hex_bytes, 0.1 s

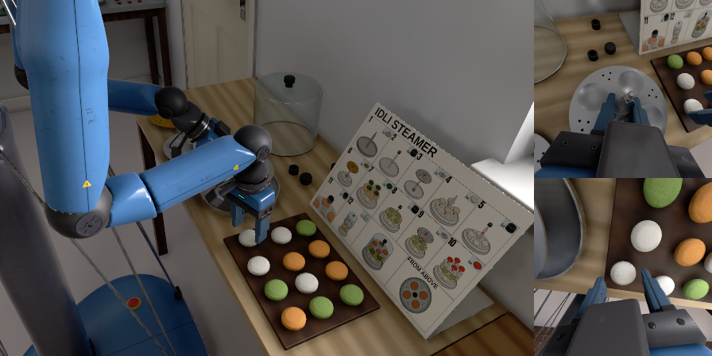R -4 689 681, 0 100 0, 74 0 -67, 60. L -33 650 866, 71 71 -2, -3 0 -100, 27. Base. Camera 744, 3 63 78, 100 -5 0

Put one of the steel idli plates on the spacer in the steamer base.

7FB8038688008008005D479D800862800800800CF4800800800
